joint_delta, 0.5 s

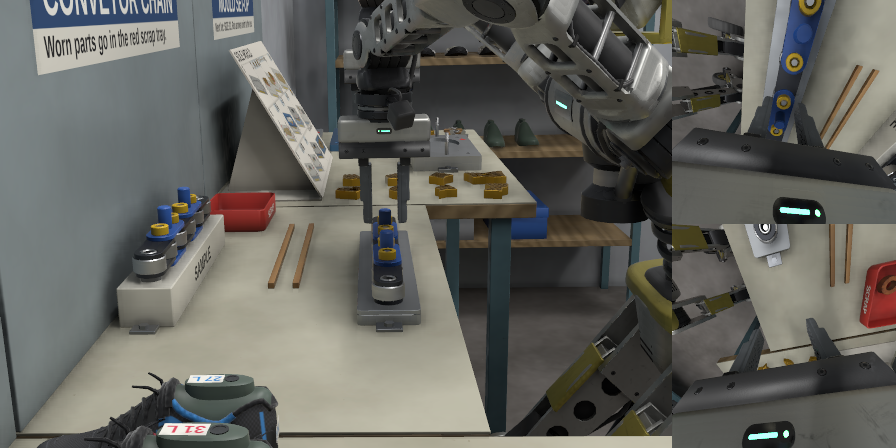R joints 133 34 -108 111 -55 85 -22, 357 -108 147, 0 1 -100, 100 2 0, 60. L joints -47 145 60 119 -60 73 -19, 352 125 77, 0 0 -100, 100 2 0, 32. Torso joints 291. Base. Camera 343 1154 326, 7 -97 -25, -100 -6 -3

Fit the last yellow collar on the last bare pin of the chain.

L575345487503513622387528 B500500500
